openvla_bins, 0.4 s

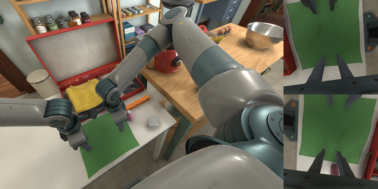R -112 154 636, 1 65 76, -56 -63 54, 40. L -248 222 578, 0 65 76, 55 63 -54, 40. Base. Camera 625, 0 -65 -76

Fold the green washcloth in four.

128 136 138 128 128 128 80 128 136 138 128 128 128 80 128 128 128
